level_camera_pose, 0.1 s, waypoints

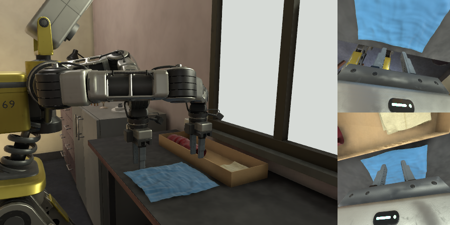R 106 329 971, 0 100 0, 47 0 -88, 40. L -95 328 869, 0 100 1, 46 1 -89, 40. Base. Camera 414, 0 18 98, 100 -1 0
R526582493500600500547500412040 L476582467500600501546501411040 B500500500

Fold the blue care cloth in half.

R527589494 L477589468500600501546501411040
